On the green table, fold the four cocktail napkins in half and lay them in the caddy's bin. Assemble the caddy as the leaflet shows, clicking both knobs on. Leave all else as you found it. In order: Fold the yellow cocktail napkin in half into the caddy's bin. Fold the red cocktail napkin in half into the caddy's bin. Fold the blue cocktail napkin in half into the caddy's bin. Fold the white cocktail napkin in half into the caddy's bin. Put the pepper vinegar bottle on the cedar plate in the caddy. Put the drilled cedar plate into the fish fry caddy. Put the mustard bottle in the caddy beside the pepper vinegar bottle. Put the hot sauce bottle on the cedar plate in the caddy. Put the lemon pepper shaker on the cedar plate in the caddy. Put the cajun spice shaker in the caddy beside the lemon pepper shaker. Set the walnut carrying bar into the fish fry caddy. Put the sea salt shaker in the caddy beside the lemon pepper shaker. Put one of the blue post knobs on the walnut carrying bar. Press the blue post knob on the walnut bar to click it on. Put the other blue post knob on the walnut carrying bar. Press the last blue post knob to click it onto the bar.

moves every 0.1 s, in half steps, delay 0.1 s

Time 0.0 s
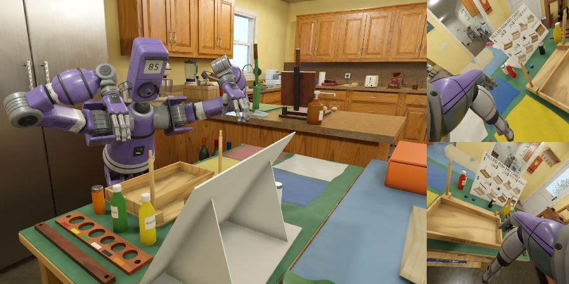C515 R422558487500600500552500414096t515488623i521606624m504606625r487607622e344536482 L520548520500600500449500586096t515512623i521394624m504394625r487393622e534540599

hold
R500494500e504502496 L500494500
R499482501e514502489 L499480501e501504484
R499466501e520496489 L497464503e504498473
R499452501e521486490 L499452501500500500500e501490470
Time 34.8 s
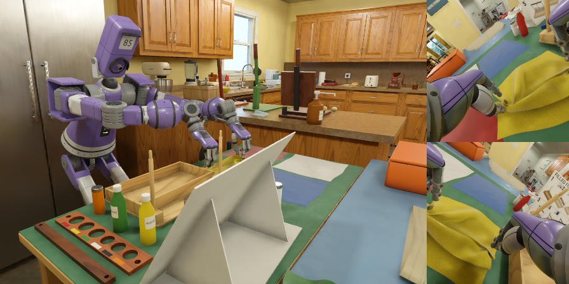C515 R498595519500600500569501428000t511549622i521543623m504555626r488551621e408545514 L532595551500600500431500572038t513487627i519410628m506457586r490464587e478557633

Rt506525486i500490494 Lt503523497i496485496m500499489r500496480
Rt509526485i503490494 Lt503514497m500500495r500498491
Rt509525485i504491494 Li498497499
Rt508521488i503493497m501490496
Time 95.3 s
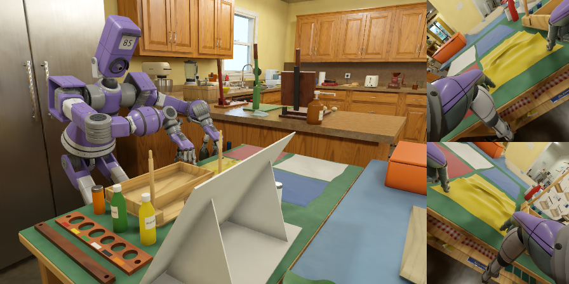C515 R472602538494600504578507438071t515488623i515604624m506544575r490540566e396556503 L501602575494600505422492562072t515512623i515393623m506457575r490460566e471562662

hold
Ri500503499 Li501502501
R501506499
Ri501504499 L500508500i501503501
hold
R497506500 L497508503
R490506507 L489508509
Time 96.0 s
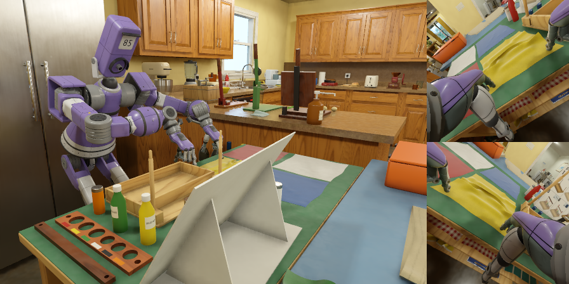C515 R472602538494600504578507438071t515488623i515605624m506544575r490540566e396556503 L501602575494600504422493562072t515512623i515393623m506457575r490460566e471562662

R486506511i501504499 L483506514i501504502
R483504514 L482506516i501506502
R482502516i500498501 L482504516i501508503
R482502516i500496502 L482504516
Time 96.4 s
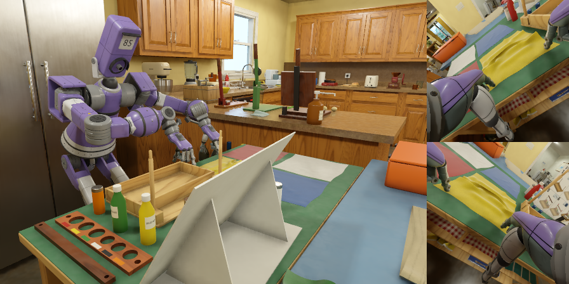C515 R469602541494600504578507438075t515488623i516612621m506544575r490540566e395557503 L498602577494600504422492562073t515512623i515390622m506457575r490460566e469561665

R482504516i500494502 L479506516i501509503
R482504516i500493503 L479506516
R485504513i500492503 L483506514i500509503
Ri500491503 Li500509503
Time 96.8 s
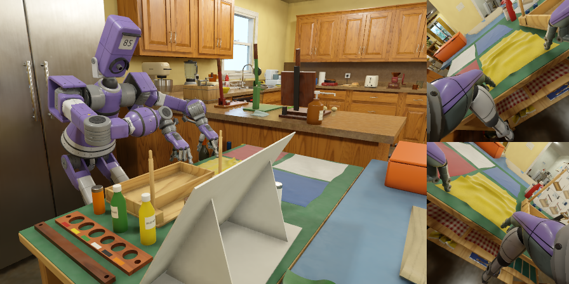C515 R465602544495600504578507438074t515488623i515611622m506544575r490540566e395558503 L494602580494600504422493562072t515512623i516393623m506457575r490460566e468560669

Ri500491504 Li500509503
R499504501i500491503
Ri500490503 Li500510503
Ri500491503
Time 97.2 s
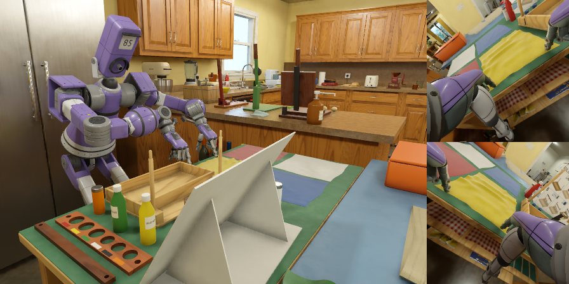C515 R465602544495600504578506438072t515488623i515607623m506544575r490540566e395558503 L494602581494600504422493562072t515512623i516393623m506457575r490460566e468560669

hold
Ri500494502
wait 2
Ri500495502 Li500509502
Li500510502
hold
Li500510502
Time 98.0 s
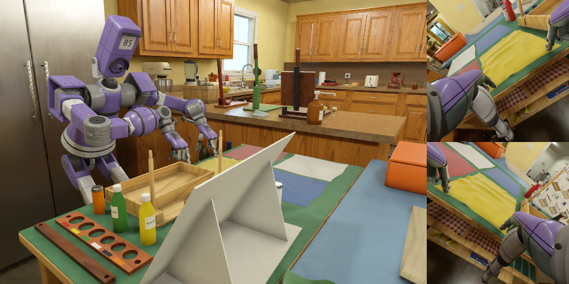C515 R465602544495600504578506438072t515488623i515606624m506544575r490540566e395558503 L494602581494600504422493562070t515512623i515396624m506457575r490460566e468560669

Li500511503
Li500512503
hold
R500502500t500503501 L499504501
R501488499t500509501i500490502 L500492500
R504476496t500511501i500488502 L504480496501500501500
R511472491501502501500t500512500i500489500 L511474491
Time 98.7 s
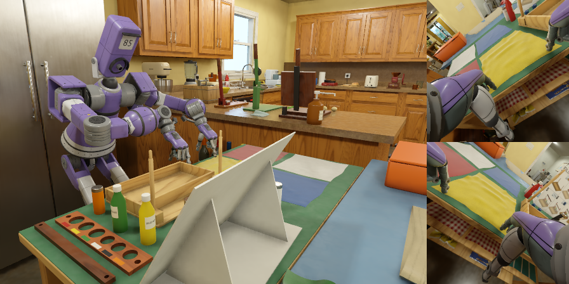C515 R465601544494600504578507438062t515494624i515598626m506544575r490540566e395557503 L494601581493600505422492562065t515512623i515406626m506457575r490460566e469559668

R518474484500502500500t500511500i500490500 L520476483500500497500i500491498
R534478474500500497500t500503500i500499500 L534480471i500487497
R546482461t500514500i500487500m500500498r500501499 L546482461499500499500
R562486449497500497500t500505500i500497500m500500499r500501500e510480504 L560486450499500499500
